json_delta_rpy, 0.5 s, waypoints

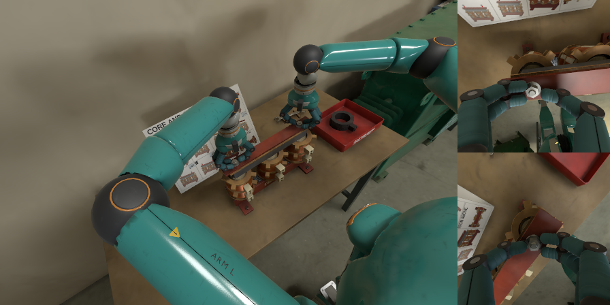R 512 -139 225, 1 -2 -100, -82 -58 0, 19, tips 0 -19 130, 12 17 131, -12 17 131. L 512 123 225, -1 2 -100, -19 -98 -2, 19, tips 0 19 130, 12 -17 130, -12 -18 131. Base. Camera 153 271 755, 60 -22 -77, -52 -84 -16

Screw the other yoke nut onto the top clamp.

{"right": {"position": {"x": 0.7, "y": -0.4, "z": -0.3}, "rotation": {"roll": 0.0, "pitch": 0.0, "yaw": -4.4}, "grip": 0.08, "thumb": {"thumb_x": 0.0, "thumb_y": -0.1, "thumb_z": 0.1}, "index": {"index_x": 0.0, "index_y": -9.7, "index_z": 0.0}, "middle": {"middle_x": 0.0, "middle_y": -7.5, "middle_z": 0.3}}, "left": {"position": {"x": 0.5, "y": 0.2, "z": 0.1}, "rotation": {"roll": 0.0, "pitch": 0.0, "yaw": -4.4}, "grip": 0.08, "thumb": {"thumb_x": 0.0, "thumb_y": -2.7, "thumb_z": 0.0}, "index": {"index_x": 0.0, "index_y": 6.3, "index_z": 0.5}, "middle": {"middle_x": 0.0, "middle_y": 7.1, "middle_z": 0.1}}, "base": {"forward": -0.2, "left": -0.4, "turn_left": 0.0}}
